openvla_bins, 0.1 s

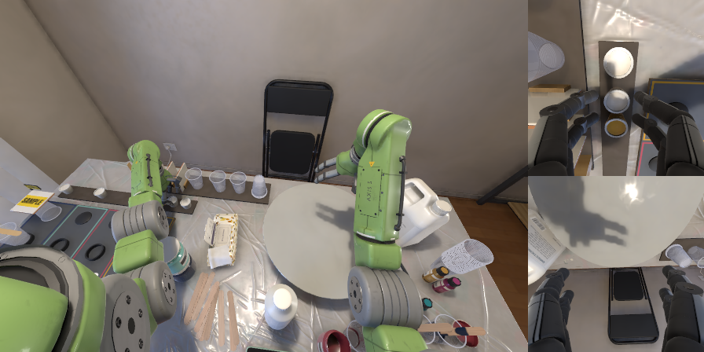R 243 6 633, 3 36 93, -99 -12 8, 126, tips 18 -74 147, 18 74 147, -18 74 147, -18 -74 147. L -406 89 873, 0 66 75, -14 75 -65, 49, tips 19 33 147, 18 -33 147, -18 -33 146, -18 32 146. Base. Camera 785, 0 -66 -75

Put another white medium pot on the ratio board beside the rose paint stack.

128 128 128 128 128 128 255 128 128 128 128 128 128 128 128 128 128 128 128 127 133 133 128 128 128 54 128 126 127 128 130 128 128 129 127 128 126 127 128 128 128
